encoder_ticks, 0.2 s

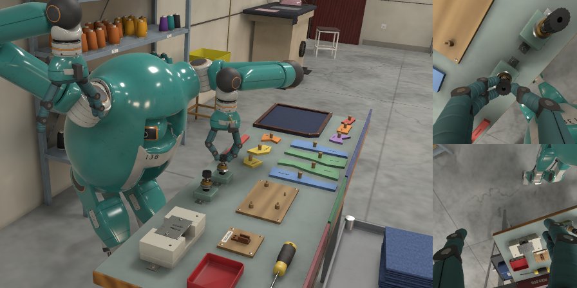R joints 79 139 -26 112 -44 106 109, 285 -419 1127, 0 0 -100, 0 100 0, 126, tips 0 -75 146, 12 74 147, -12 74 147. L joints 119 48 -68 120 -78 93 -30, 376 27 930, 0 -1 -100, -63 -78 0, 16, tips 0 17 145, 12 -17 146, -12 -16 146. Torso joints 380. Base. Camera 1158 -962 1495, -58 71 -39, 76 65 6
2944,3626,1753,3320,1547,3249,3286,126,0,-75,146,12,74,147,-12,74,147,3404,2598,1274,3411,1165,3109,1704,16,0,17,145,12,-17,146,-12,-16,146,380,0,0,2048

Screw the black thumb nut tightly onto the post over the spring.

2943,3626,1753,3319,1547,3250,3286,126,0,-75,146,12,74,147,-12,74,147,3390,2596,1292,3411,1160,3123,1409,1,0,3,140,12,-7,143,-12,-5,142,380,0,0,2048
